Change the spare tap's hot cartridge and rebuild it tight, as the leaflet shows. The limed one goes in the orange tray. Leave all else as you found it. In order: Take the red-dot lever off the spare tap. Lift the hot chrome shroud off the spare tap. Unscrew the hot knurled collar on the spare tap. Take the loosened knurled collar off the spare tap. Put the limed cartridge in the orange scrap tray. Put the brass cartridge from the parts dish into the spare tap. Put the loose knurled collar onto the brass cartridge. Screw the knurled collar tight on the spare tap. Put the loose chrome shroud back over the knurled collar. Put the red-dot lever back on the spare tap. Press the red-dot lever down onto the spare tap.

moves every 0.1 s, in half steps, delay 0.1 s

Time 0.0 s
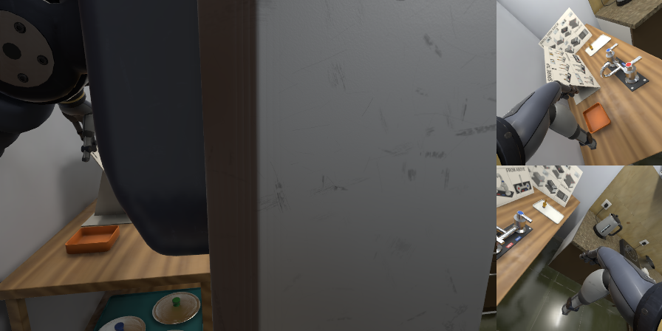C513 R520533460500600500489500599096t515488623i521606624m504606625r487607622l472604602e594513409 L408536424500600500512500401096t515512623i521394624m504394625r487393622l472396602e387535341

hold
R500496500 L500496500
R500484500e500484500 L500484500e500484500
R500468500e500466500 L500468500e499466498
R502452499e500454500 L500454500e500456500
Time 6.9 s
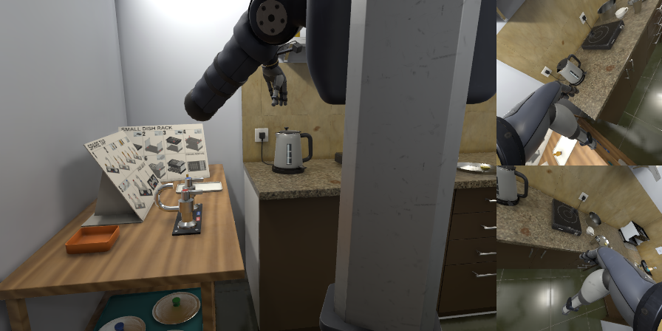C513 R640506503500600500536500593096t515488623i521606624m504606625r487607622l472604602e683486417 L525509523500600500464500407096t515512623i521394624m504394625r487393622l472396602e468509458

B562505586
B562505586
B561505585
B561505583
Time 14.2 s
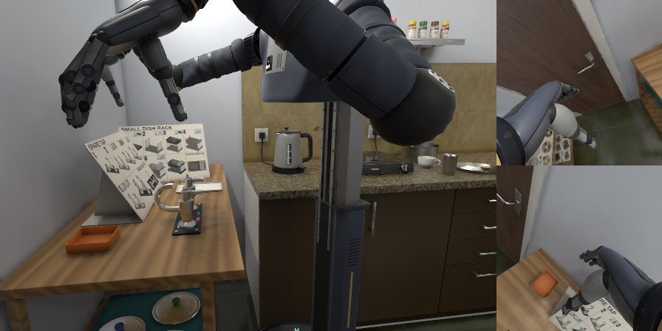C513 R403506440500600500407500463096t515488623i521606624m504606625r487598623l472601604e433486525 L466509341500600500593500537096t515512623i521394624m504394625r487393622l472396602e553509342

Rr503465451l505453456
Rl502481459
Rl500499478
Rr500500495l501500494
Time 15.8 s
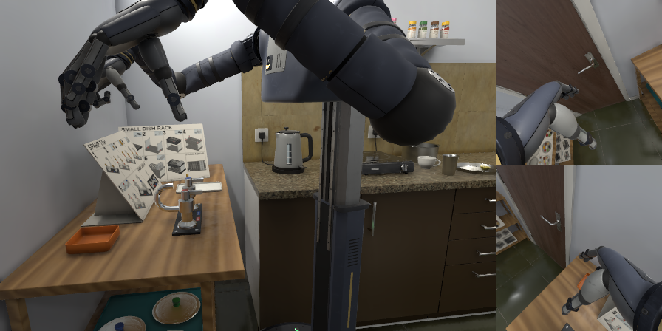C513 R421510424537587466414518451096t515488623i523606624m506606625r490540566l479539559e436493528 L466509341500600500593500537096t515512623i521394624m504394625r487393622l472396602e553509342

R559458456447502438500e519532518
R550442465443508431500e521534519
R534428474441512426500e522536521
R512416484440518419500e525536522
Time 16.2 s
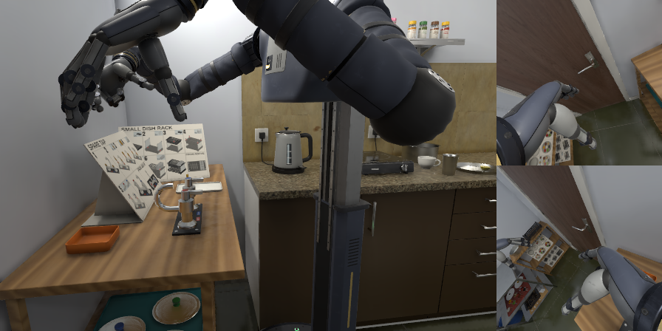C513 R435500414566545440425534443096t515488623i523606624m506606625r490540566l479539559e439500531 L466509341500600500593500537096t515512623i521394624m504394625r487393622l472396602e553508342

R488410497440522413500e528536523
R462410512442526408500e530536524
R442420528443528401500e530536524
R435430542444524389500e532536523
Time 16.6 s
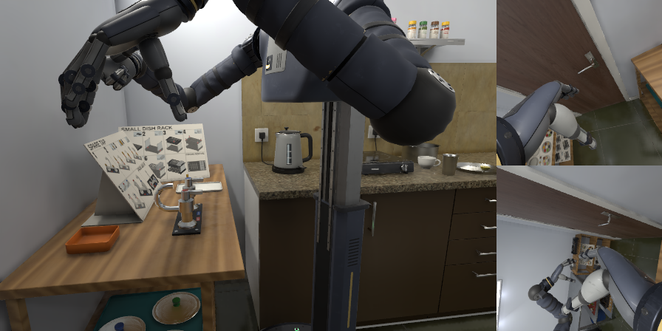C513 R433479412561473425442550435096t515488623i523606624m506606625r490540566l479539559e444507535 L466509341500600500593500537096t515512623i521394624m504394625r487393622l472396602e553508342

R427450552447520379500e536536521
R416476561450518376500
R409510566453518374500
R412544567455518373500
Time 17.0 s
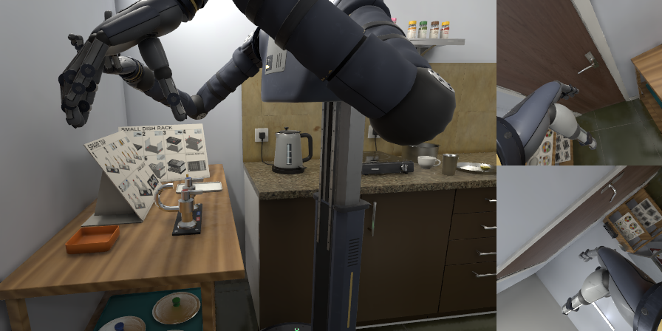C513 R414466423499419441479558421096t515488623i523606624m506606625r490540566l479539559e451514540 L466509341500600500593500537096t515512623i521394624m504394625r487393622l472396602e553508342

R418576567460518374500
R436604563462518375500e538528521
R464622557463516376500e540530517
R497632547465516380500
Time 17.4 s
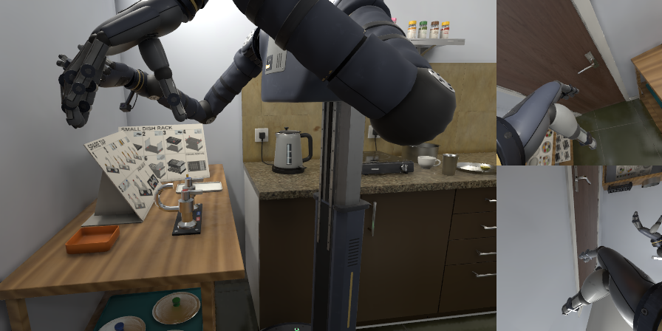C513 R394481438423444469513535407096t515488623i523606624m506606625r490540566l479539559e458519546 L466509341500600500593500537096t515512623i521394624m504394625r487393622l472396602e553509342

R522634540471516384500
R546636534474516387500
R564630531479516393500
R582618527486516399500
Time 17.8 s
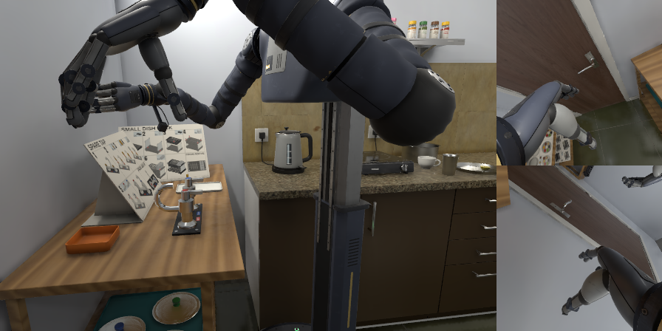C513 R397513448403519484516499401096t515488623i523606624m506606625r490540566l479539559e467523550 L466509341500600500593500537096t515512623i521394624m504394625r487393622l472396602e553509342

R595602526492514407500
R601586525495514415500
R603572525500512421500
R600558524503510429500
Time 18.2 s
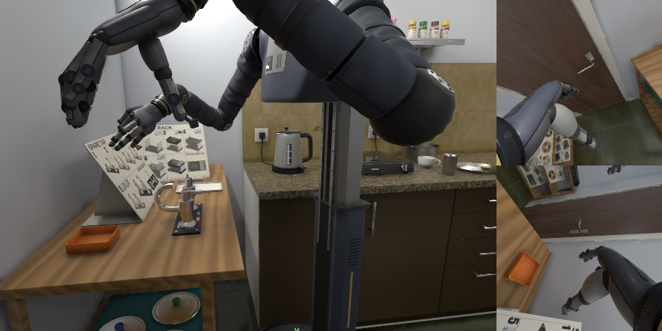C513 R417538454436576489499485401096t515488623i523606624m506606625r490540566l479539559e473526554 L466509341500600500593500537096t515512623i521394624m504394625r487393622l472396602e553509342

R593544522505510437500
R584532522505508447500
R574522520507506456500
R562514516506504464500e513504505
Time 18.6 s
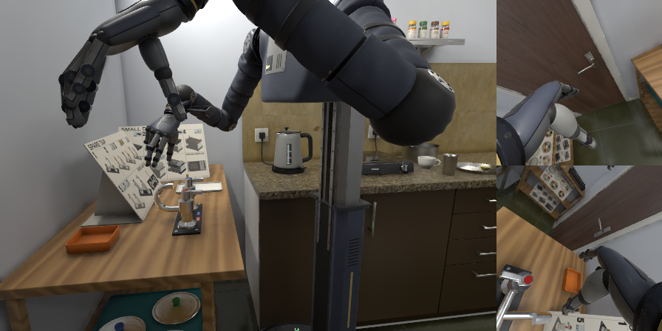C513 R439549459477597495486492401096t515488623i523606624m506606625r490540566l479539559e477526557 L466509341500600500593500537096t515512623i521394624m504394625r487393622l472396602e553509342

R548510514505502472500e512504501
R534506509505502481500
R520504506503502488500
hold
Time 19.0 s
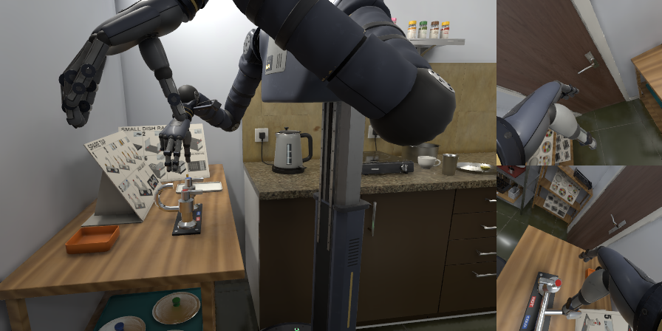C513 R451551462498600500483499401096t515488623i523606624m506606625r490540566l479539559e480527558 L466509341500600500593500537096t515512623i521394624m504394625r487393622l472396602e553509342

hold
hold
hold
R500504500t500503501i500494501m500497500
R500510500t500511501i500485501m500488500
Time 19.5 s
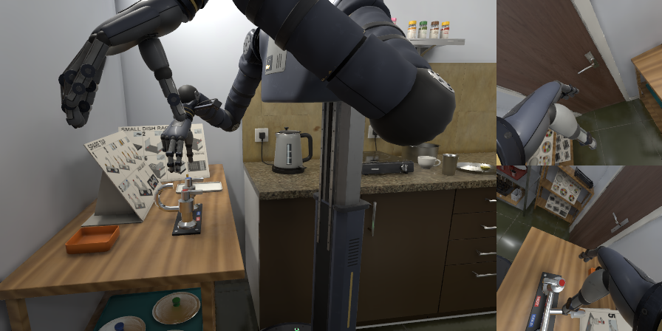C513 R452551463500600500483500402096t515488623i523606624m506606625r490540566l479539559e480527558 L466509341500600500593500537096t515512623i521394624m504394625r487393622l472396602e553509342

R500514500t500512501i500486501m500488500
R500516500t500512500i501489500m500488500
R500516500t500511500i500489500m500488500
R502514499t500513500i500489500m500488500
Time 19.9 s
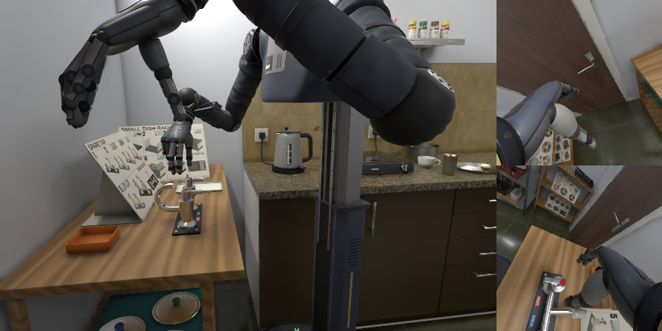C513 R452554463500600500483500402075t515501624i523589626m506593625r490540566l479539559e481527558 L466509341500600500593500537096t515512623i521394624m504394625r487393622l472396602e553509342

R502514499t500513500i500489500m500488500
R500516500t500511500i500495500m500490500
R498516501t500503500i500496500m500495500
R500514500t500502500m500497500
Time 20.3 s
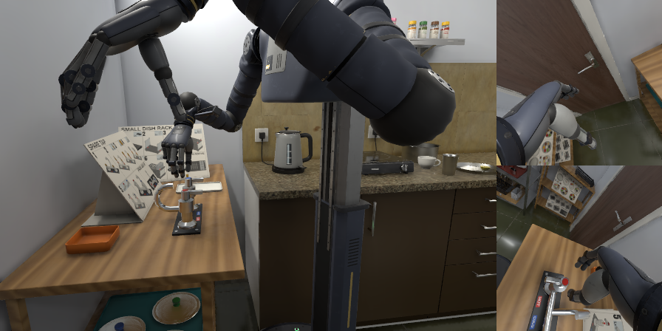C513 R452557463500600500483500402046t515516624i524576626m506578625r490540566l479539559e482528558 L466509341500600500593500537096t515512623i521394624m504394625r487393622l472396602e553509342

R500514500t500502500i500497500
R501516502t500510499i500494499m500494499r500500498l500500498
R501516502t500502500i500499500m500498500r500500499l500500501
R500514500t500499500i500502500m501501500r500500501l500500501
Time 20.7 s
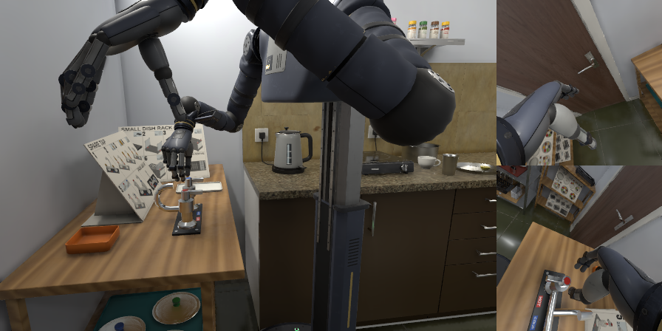C513 R452561463500600500483500402037t515521624i524572625m506574625r490540566l479539559e483528558 L466509341500600500593500537096t515512623i521394624m504394625r487393622l472396602e553509342

R500514500r500500501
R500512500t500498500
R500508500
hold
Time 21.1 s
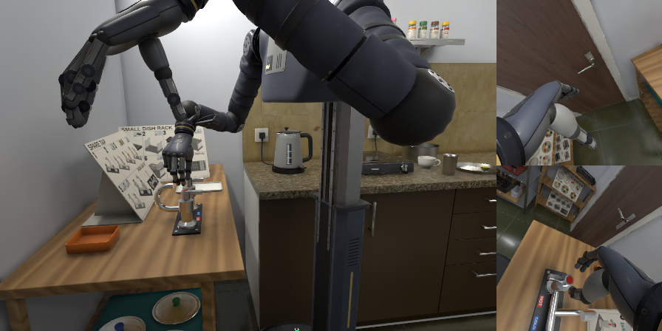C513 R452564463500600500483500402039t515520624i524574625m507574625r490540566l479539560e484528559 L466509341500600500593500537096t515512623i521394624m504394625r487393622l472396602e553509342

hold
hold
hold
R502512499
R504524498
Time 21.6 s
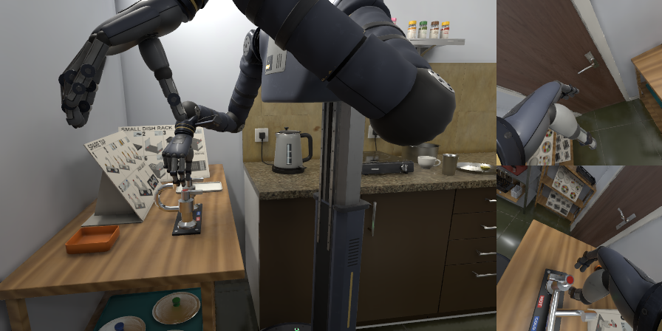C513 R452564463500600500483500402040t515519624i524574625m507574625r490540566l479539560e485528559 L466509341500600500593500537096t515512623i521394624m504394625r487393622l472396602e553509342

R504536498
R502540499
R500538500
R500530500
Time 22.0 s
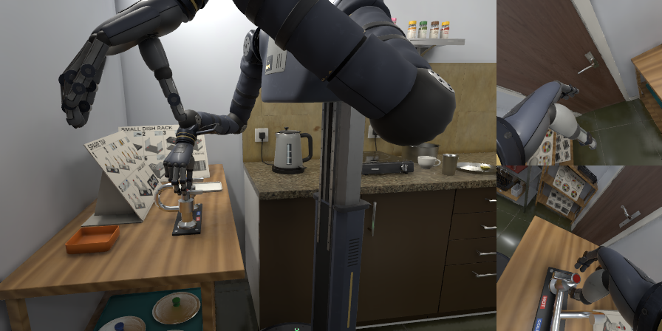C513 R452572462500600500483500402040t515519624i524574625m507574625r490540566l479539560e487529558 L466509341500600500593500537096t515512623i521394624m504394625r487393622l472396602e553509342

R501516502
hold
R500500500
Rt500505500i500496500m500496500
Ri500495500m500495500
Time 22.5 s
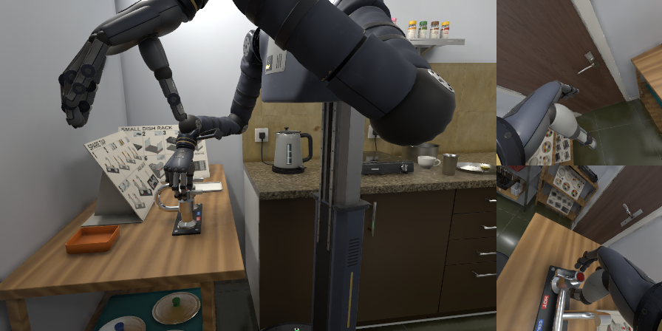C513 R452575463500600500483500402040t515519624i524574625m507574625r490540566l479539560e488530558 L466509341500600500593500537096t515512623i521394624m504394625r487393622l472396602e553509342

Rt500505500i500495500m500495500
Rt500504500i500495500m500495500
Rt500504500i500495500m500495500
Rt500504500i500495500m500495500
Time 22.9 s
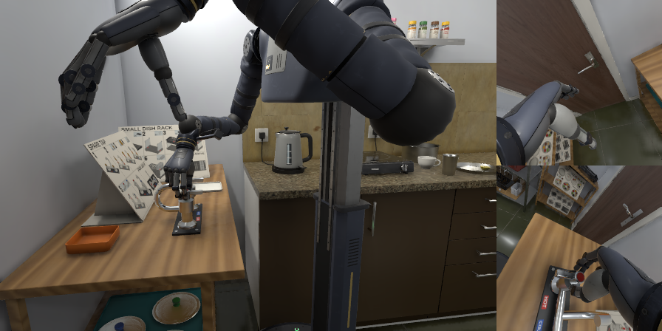C513 R452575462500600500483500402028t515525624i524568626m507568625r490540566l479539560e488530558 L466509341500600500593500537096t515512623i521394624m504394625r487393622l472396602e553509342

Rt500504500i500495500m500495500
Rt500499500i500494500m500495500
Ri500496500m499500500
Rt501512497i499495498m499495498r500500499l500500499
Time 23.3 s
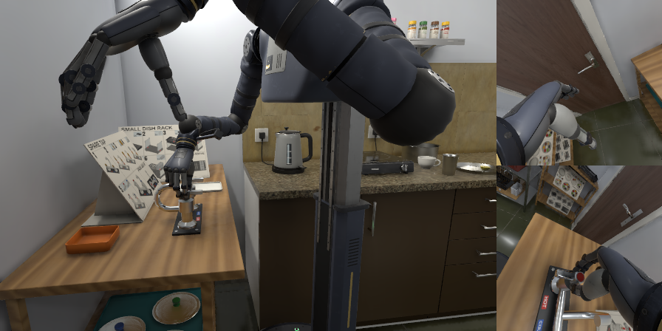C513 R452575462500600500483500402021t515527625i524562626m507563626r490540566l479539560e488530558 L466509341500600500593500537096t515512623i521394624m504394625r487393622l472396602e553509342

Rt502524493i498492497m499491496r500500497l501500497
Rt502523493i498492497m500491496
Rt502520494i499491497r500500497l501501497
Rr500500497l501500497
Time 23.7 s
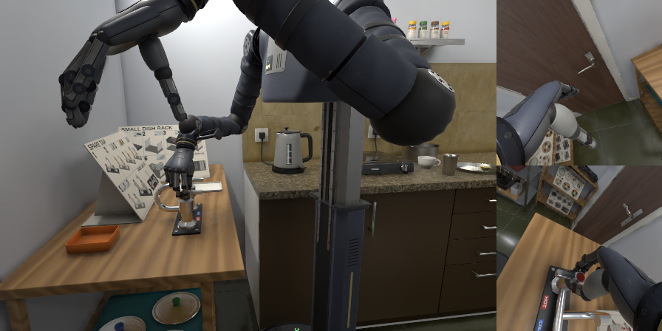C513 R452575462500600500483500402018t515529624i523562626m506562625r490540564l479539557e488530558 L466509341500600500593500537096t515512623i521394624m504394625r487393622l472396602e553509342

Rr500500497l500500498
Rr500500497l500500498
hold
R500498500t502521493i498490496m499491496r500501497l500501498
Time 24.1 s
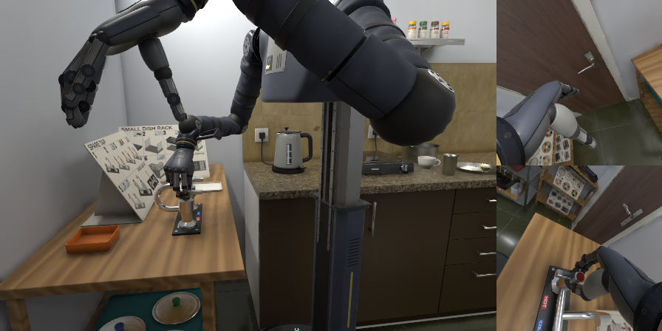C513 R452575462500600500483500402018t515529624i524561625m506562625r490540560l479539554e488530558 L466509341500600500593500537096t515512623i521394624m504394625r487393622l472396602e553509342

R500492500t502522493m499490496l500501498
R500484500
R500476500t502523492i498489496m500489495r499501499l500501499
R502470499t503525490i497487495m500488494l500501499
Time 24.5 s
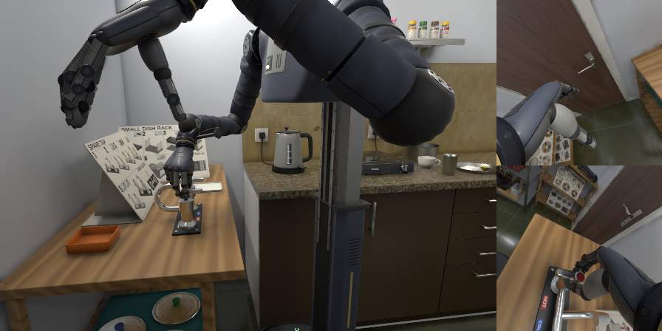C513 R452573462500600500483500402017t515530624i524561625m506562625r491541557l479541552e488530558 L466509341500600500593500537096t515512623i521394624m504394625r487393622l472396602e553509342

R503460497r500501499
R508450488r500501499
R526466465t502527490r500502499e498520466
R545488439e512538442
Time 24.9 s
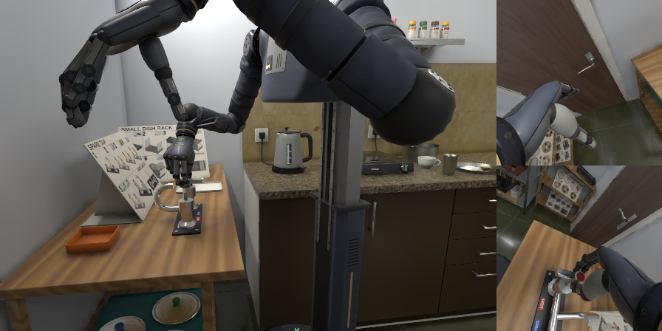C513 R454564461500600500483500402017t515530624i523561625m506562625r490542556l478541551e485529558 L466509341500600500593500537096t515512623i521394624m504394625r487393622l472396602e553509342

R557502422e518542427
R560510419e522540425
R556532425e530534434
R547554438
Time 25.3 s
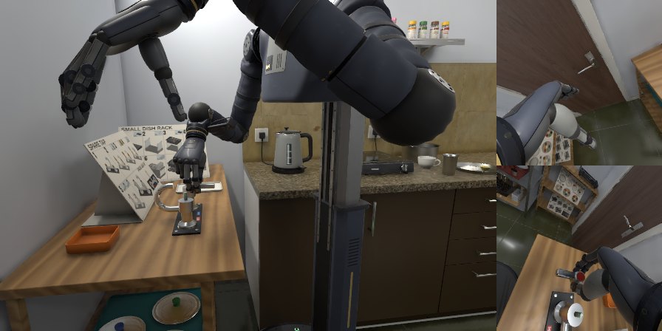C513 R466566445500600500483500402017t515530624i523561625m506562625r490543556l478541551e489537544 L466509341500600500593500537096t515512623i521394624m504394625r487393622l472396602e553509342

R529578461
R514592483
R505592496
R501584502
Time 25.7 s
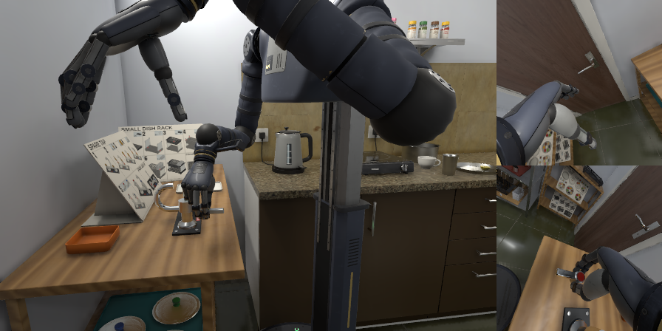C513 R471583437500600501483501402017t515530624i523561625m506562625r490543556l478541551e495541537 L466509341500600500593500537096t515512623i521394624m504394625r487393622l472396602e553509342

R499560503
R501536502
R500516500
hold
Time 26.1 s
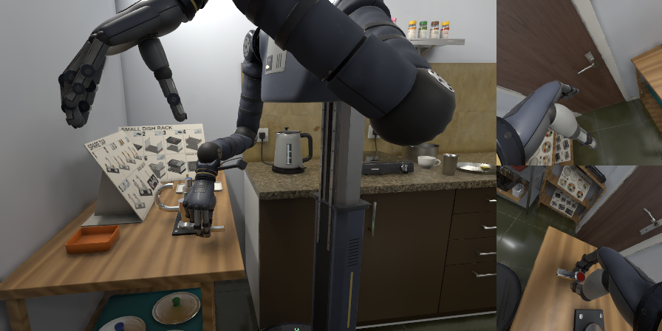C513 R471594437500600500483500402017t515530624i523561625m506562625r490543556l478541551e497542537 L466509341500600500593500537096t515512623i521394624m504394625r487393622l472396602e553509342

hold
hold
R499506503
R499512503498498501500
R501516502497498499500
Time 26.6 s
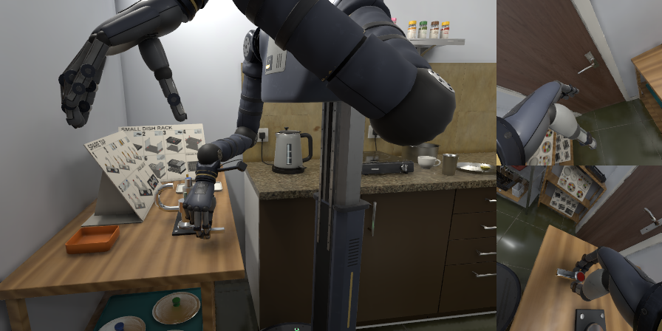C513 R471595437500600500483500402017t515530624i523561625m506562625r490543556l478541551e497542537 L466509341500600500593500537096t515512623i521394624m504394625r487393622l472396602e553509342

R500516500497500499500
R500514500
R501512502497500499500t501520493i499490496m500490496
R501508502t500507498i500496499m500497499
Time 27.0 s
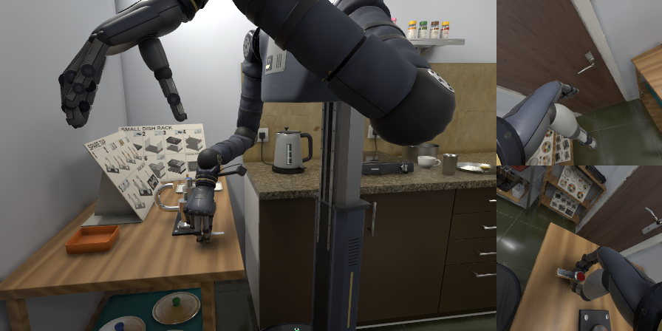C513 R471598437500600498483498401017t515530624i523561625m506562625r490543556l478541551e497541537 L466509341500600500593500537096t515512623i521394624m504394625r487393622l472396602e553509342

Rt500499500i500501500m500501500
Rt500498500i499502500m500502500
Rt500497500i499503500m500503500
Rt500496500i500504500m500504500
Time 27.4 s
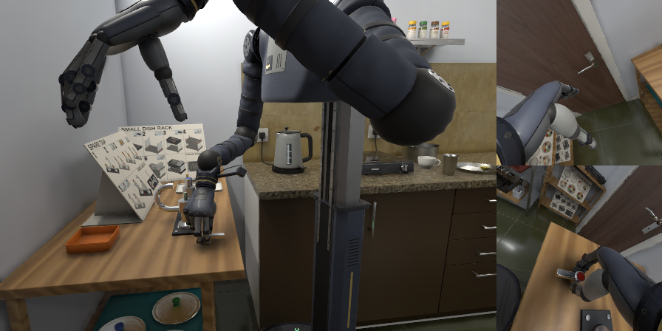C513 R471599438501600498483498401022t515528624i523564625m506565625r490543556l478541551e497541538 L466509341500600500593500537096t515512623i521394624m504394625r487393622l472396602e553509342

Rt500491500i500511500m500509500r500498504l500500503
Rt500493500i500509500r500499503l500499503
Rr500498506l501498506
Rr500499504
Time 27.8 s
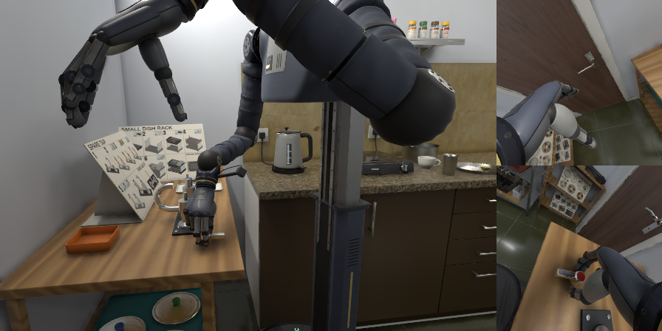C513 R471599438501600498483498401039t515520624i523574625m506573625r490542559l478541554e497541538 L466509341500600500593500537096t515512623i521394624m504394625r487393622l472396602e553509342

Rr500500504l500500503
Rr500500502l500500502
Rr500500502
Rr500500502
Rr500500502l500500501
R500498500r500499501
R500488500
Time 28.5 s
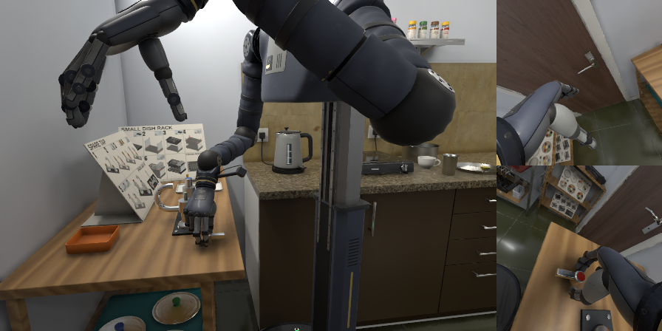C513 R471599438501600498483498401040t515519624i523574625m506574625r490541565l479539559e497541538 L466509341500600500593500537096t515512623i521394624m504394625r487393622l472396602e553509342

R500474500t500496500i500505500m500505500
R500450500500502500500t500490500i500510500m500511500
R500426500500506500500
R498408501500510500500
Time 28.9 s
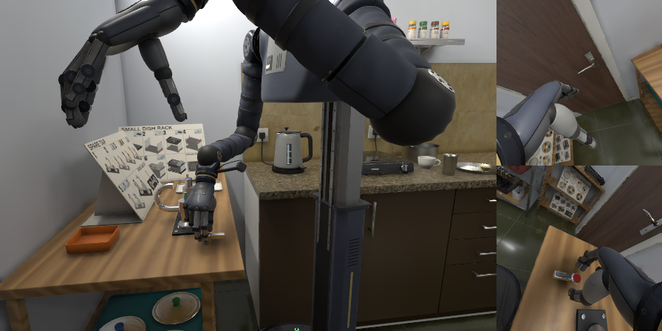C513 R471593438501600498483498402050t515515624i523580625m506579625r490540566l478539560e497541538 L466509341500600500593500537096t515512623i521394624m504394625r487393622l472396602e553509342

R495402504502514499500
R485406520502518499500
R469420540503522501500e501496513
R455446561503522501500e499490533
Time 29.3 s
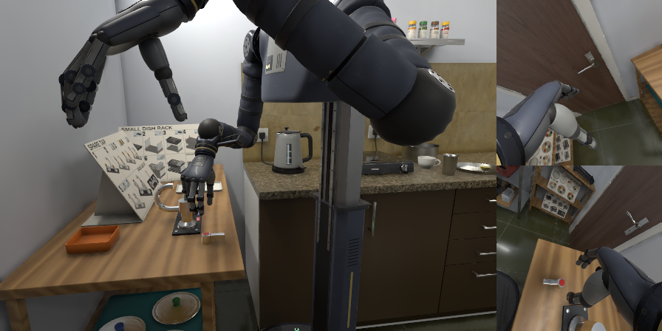C513 R470573439501600498473498404061t515509624i523584625m506585625r490540566l478539560e497541539 L466509341500600500593500537096t515512623i521394624m504394625r487393622l472396602e553509342

R446470576502520499500
R440486583502520499500
R441496579502520499500
R458530558502522499500
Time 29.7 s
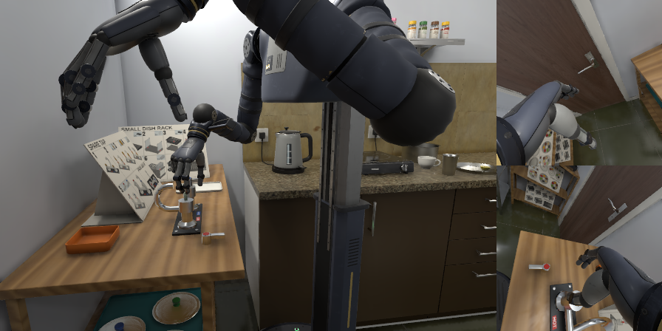C513 R459565454500600499458499409061t515509624i523584625m506585625r490540566l478539560e496537548 L466509341500600500593500537096t515512623i521394624m504394625r487393622l472396602e553509342

R477562532503522501500
R492570512503516501500
R498558501
R500544500500502500500
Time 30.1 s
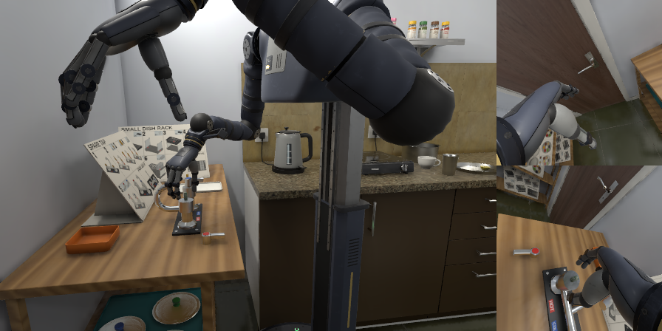C513 R452575463500600500446500416061t515509624i523584625m506585625r490540566l478539560e501536553 L466509341500600500593500537096t515512623i521394624m504394625r487393622l472396602e553509342

R501532502
R501518502
hold
hold
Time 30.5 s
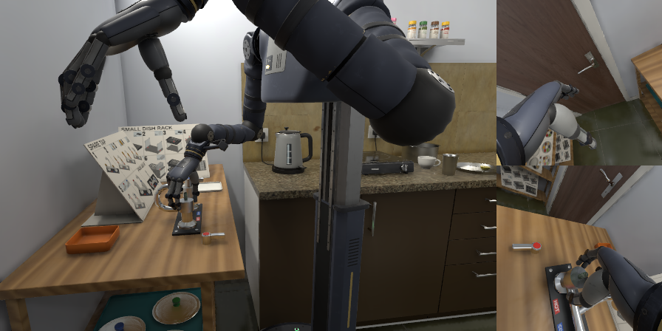C513 R452582463501600500445500417061t515509624i523584625m506585625r490540566l478539560e503536553 L466509341500600500593500537096t515512623i521394624m504394625r487393622l472396602e553509342

Rt500506500i500496500m500496500
Ri500495500m500495500
Rt500506500i500495500m500495500
Rt500504500i500495500m500495500
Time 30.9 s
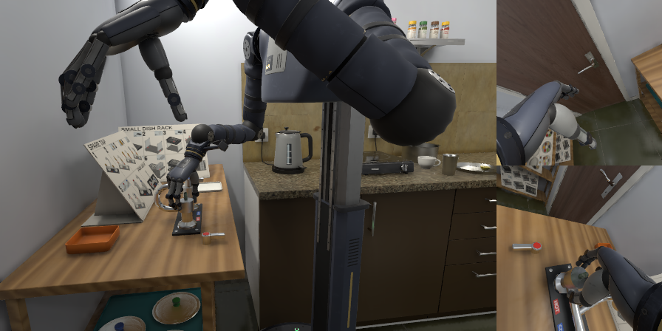C513 R452582463500600500445500417053t515513624i523581625m506582625r490540566l478539560e503536553 L466509341500600500593500537096t515512623i521394624m504394625r487393622l472396602e553509342

Rt500504500i500495500m500495500
Rt500503500i500495500m500495500
Rt500504500i500495500m500495500
Ri500495500m500495500
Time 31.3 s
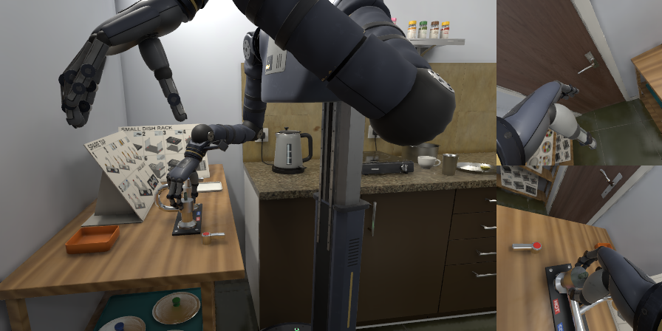C513 R452582463500600500445500417043t515517624i523575625m506576625r490540566l478539560e503536553 L466509341500600500593500537096t515512623i521394624m504394625r487393622l472396602e553509342

Rt500501500i500499500m500499500
Rt501506499i500498499m500498499r500500499l501500499
Rt501512498i500496499m500496498r500500497l501500497
Rt501513498i500494499m500495498
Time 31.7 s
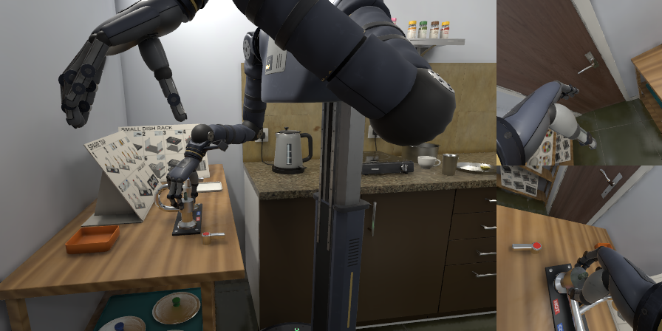C513 R452582463500600500445500417041t515518624i524574625m506574625r490540565l479539559e503536553 L466509341500600500593500537096t515512623i521394624m504394625r487393622l472396602e553509342

Rt501513498i499493499m500493498r500500497l500500497
Rr500500497
Rr500500497l500500498
Rr500500497l501501498
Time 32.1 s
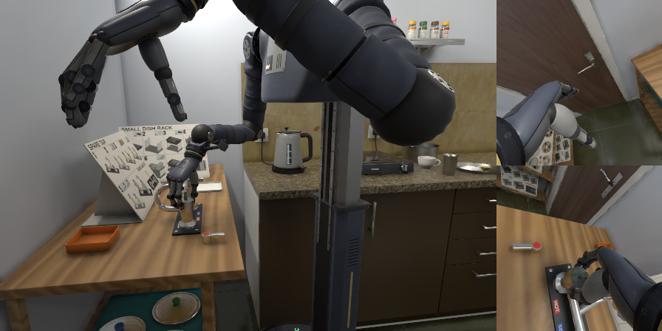C513 R452582463500600500445500417039t515519624i524573625m506573625r490540561l479540555e503536553 L466509341500600500593500537096t515512623i521394624m504394625r487393622l472396602e553509342

hold
R500498500500502500500m500494499r500501497l500501498
R500486500500504500500
R499472498500508500500
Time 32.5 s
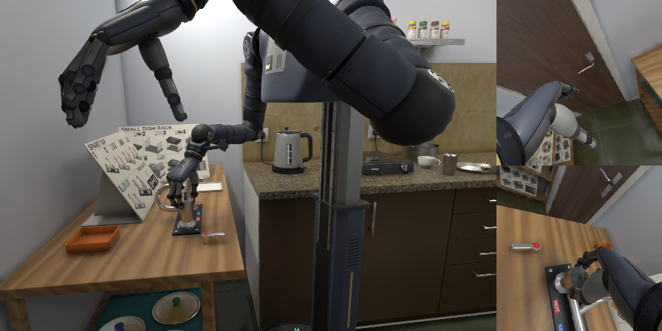C513 R452582463500600500444500417039t515519624i524573625m506573625r491540558l479541553e503536553 L466509341500600500593500537096t515512623i521394624m504394625r487393622l472396602e553509342

R499452498500510500500r499501499l500501498
R502436499500514500500
R499428498501516502500
R502432490500516500500r500502499
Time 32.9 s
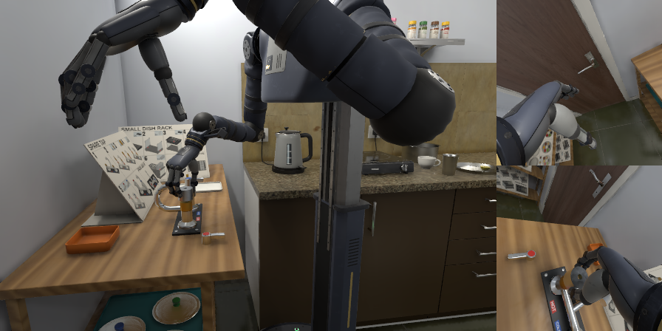C513 R452571462500600500437500422039t515519624i524573625m506573625r490541557l478542551e504537551 L466509341500600500593500537096t515512623i521394624m504394625r487393622l472396602e553509342

R504450459500514500500
R507474427500514500500
R509492402500514500500
R511502392502512499500e473518400
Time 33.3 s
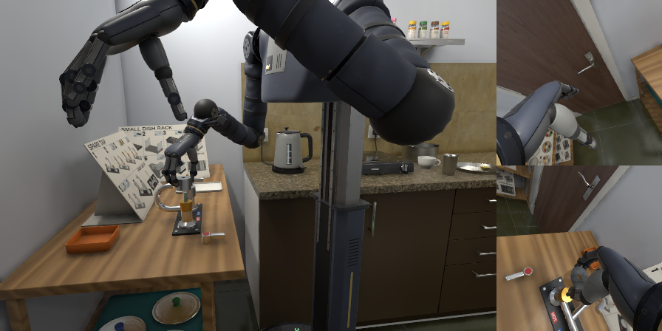C513 R453562452500600499429500430039t515519624i524573625m506573625r490543556l478542551e503542539 L466509341500600500593500537096t515512623i521394624m504394625r487393622l472396602e553509342

R514504389502512499500e443504416
R511508392500512500500e429494424
R509522397498514501500e440490428
R510540408498516501500e473494429
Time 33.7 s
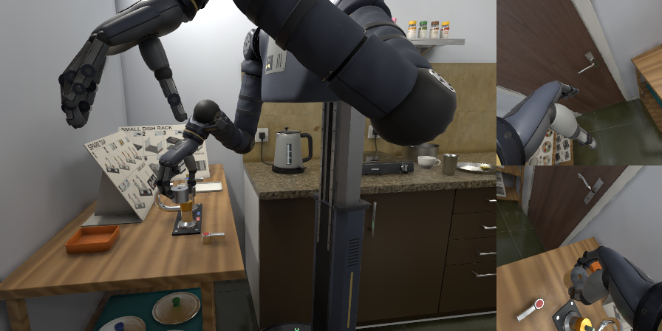C513 R456564428500600500423501436039t515519624i524573625m506573625r490543556l478542551e494544520 L466509341500600500593500537096t515512623i521394624m504394625r487393622l472396602e553508342

R509568435498520501500e510502448
R506592464500522500500
R503602488500520500500
R502594499498516501500
